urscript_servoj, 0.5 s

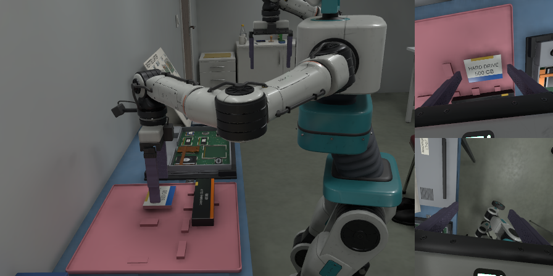R joints 140 86 -110 124 -69 112 -65, 299 -379 219, 0 0 -100, -96 -29 0, 128. L joints 77 68 -77 104 85 -92 52, 438 360 50, 0 0 -100, 28 -96 0, 118. Torso joints 354. Base. Camera 19 1152 503, 32 -88 -35, -94 -32 -4
servoj([2.4520, 1.4929, -1.9255, 2.1648, -1.2043, 1.9619, -1.1294]) # right
rq_move(0) # right
servoj([1.3428, 1.1800, -1.3507, 1.8186, 1.4905, -1.5976, 0.9150]) # left
rq_move(21) # left
set_torso([0.354])
set_base([0.000, 0.000, 0.0000])

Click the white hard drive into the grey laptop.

servoj([1.3028, 1.1777, -1.3655, 1.8133, 1.4624, -1.5497, 0.9133]) # left
